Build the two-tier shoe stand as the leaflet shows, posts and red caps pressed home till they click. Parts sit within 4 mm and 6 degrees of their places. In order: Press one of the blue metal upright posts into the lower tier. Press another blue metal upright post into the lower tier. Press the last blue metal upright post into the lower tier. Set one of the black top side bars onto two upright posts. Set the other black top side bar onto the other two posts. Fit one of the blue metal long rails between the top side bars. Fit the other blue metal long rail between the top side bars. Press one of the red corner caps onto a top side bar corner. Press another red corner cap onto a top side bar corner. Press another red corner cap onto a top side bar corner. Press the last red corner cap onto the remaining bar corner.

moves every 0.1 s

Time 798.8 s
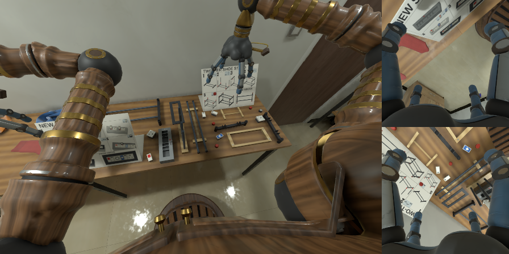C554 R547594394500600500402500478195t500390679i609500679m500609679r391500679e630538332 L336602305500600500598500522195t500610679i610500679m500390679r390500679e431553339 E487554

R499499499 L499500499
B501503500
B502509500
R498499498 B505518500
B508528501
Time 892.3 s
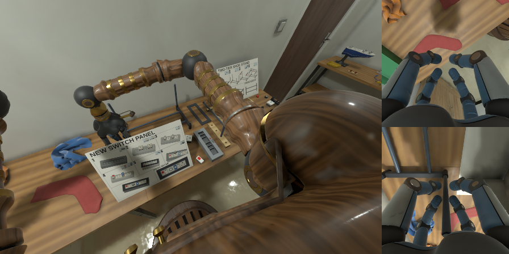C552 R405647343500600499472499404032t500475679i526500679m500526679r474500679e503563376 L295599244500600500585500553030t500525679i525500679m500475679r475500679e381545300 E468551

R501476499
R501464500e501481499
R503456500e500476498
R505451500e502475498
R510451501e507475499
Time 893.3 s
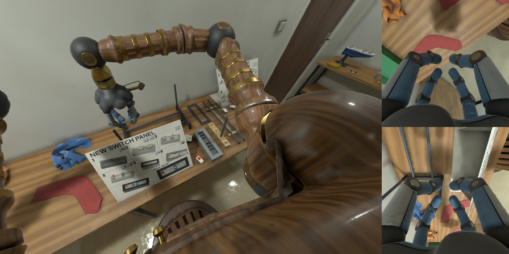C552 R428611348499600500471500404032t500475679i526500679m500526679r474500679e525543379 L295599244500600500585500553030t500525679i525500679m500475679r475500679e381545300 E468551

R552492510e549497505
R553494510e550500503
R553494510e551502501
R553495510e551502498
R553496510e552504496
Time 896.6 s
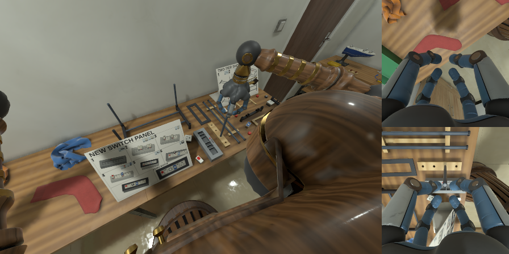C552 R549620370500600500470500405032t500475679i526500679m500526679r474500679e642568325 L295598244500600500585500553030t500525679i525500679m500475679r475500679e380545300 E468551

hold
hold
R500508499
R500519499
R500529499e499517500
R500536499e499519499
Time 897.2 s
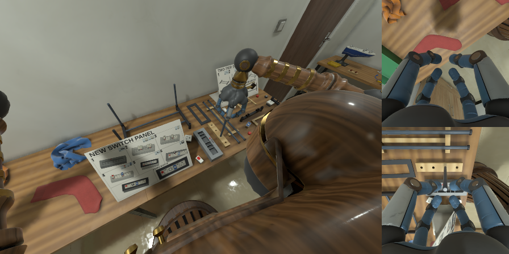C552 R549629370500600500470500405032t500475679i526500679m500526679r474500679e642573325 L295598244500600500585500553030t500525679i525500679m500475679r475500679e380546300 E468551

R500540499
R499541498
R499537498
R500531498
R500521499
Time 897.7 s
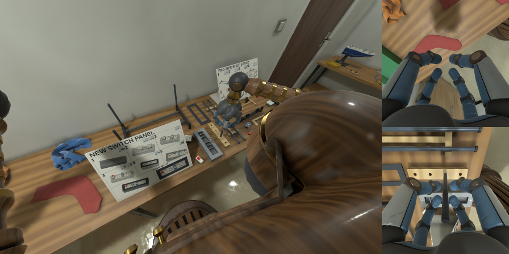C552 R549650370500600499470499405032t500475679i526500679m500526679r474500679e641586322 L295599244500600500585500553030t500525679i525500679m500475679r475500679e380546300 E468551

R500512499
R500505499
hold
hold
Rt500503500i498500500m500497500r503500500
Rt500505500i495500500m500495500r505500500
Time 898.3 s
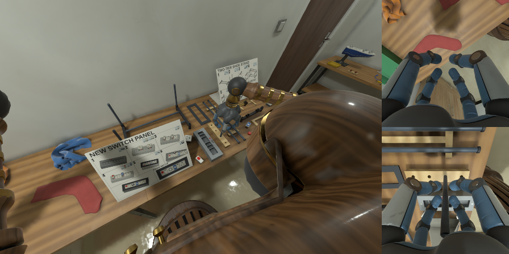C552 R549654370500600500470500405031t500475679i526500679m500526679r475500679e641588321 L295599244500600500585500553030t500525679i525500679m500475679r475500679e380546300 E468551

Rt500505500m500494500r505500500
Rt500505500i495500500m500494500r505500500
Rt500505500i495500500m500494500r505500500
Rt500505500i495500500m500494500r505500500
Rt500505500i495500500m500494500r506500500
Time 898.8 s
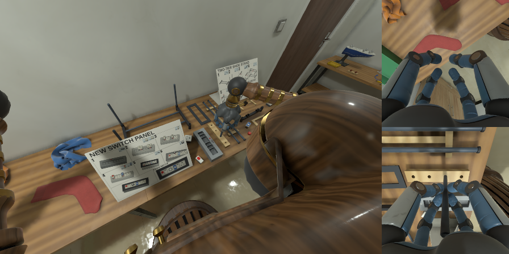C552 R549654370500600500470500405014t500484679i519500679m500517680r482500679e641588321 L295599244500600500585500553030t500525679i525500679m500475679r475500679e380546300 E468551

Rt500506500i495500500m500493500r506500500
Rt500502500i494500500m500498499r506500500
Rt500500499i494500499r501500499
Rt500507496i492500496m500488494r509500495
Rt500517490i480500486m500475485r523500485
